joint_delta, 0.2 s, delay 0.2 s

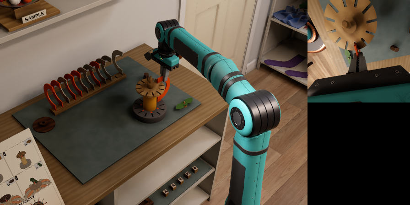R joints 11 3 95 2 82 72, 674 -112 154, 0 3 -100, 99 12 0, 3. Base. Camera -365 741 1176, 60 -46 -65, -59 -81 3

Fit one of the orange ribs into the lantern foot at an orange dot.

R500500501500499500515 B500500500
